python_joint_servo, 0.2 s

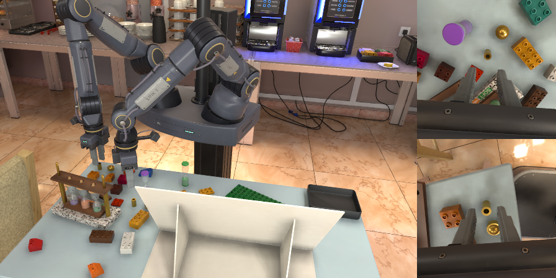R joints 4 47 -5 120 -59 19 -49, 374 -222 44, 0 0 -100, -99 -15 0, 30. L joints -11 59 13 91 -44 47 9, 483 21 102, 0 0 -100, 71 70 0, 30. Torso joints 525. Base. Camera 1158 632 742, -78 -39 -48, -46 89 3
right.servo_j([0.075, 0.828, -0.095, 2.096, -1.027, 0.323, -0.858])
right.gripper.move(0.030)
left.servo_j([-0.199, 1.032, 0.233, 1.582, -0.763, 0.820, 0.149])
left.gripper.move(0.030)
torso.move(0.525)
base.move(0.000, 0.000, 0.000)

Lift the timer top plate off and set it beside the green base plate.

right.servo_j([0.076, 0.826, -0.094, 2.098, -1.026, 0.323, -0.859])
left.servo_j([-0.215, 0.991, 0.321, 1.506, -0.735, 0.969, -0.051])
left.gripper.move(0.060)
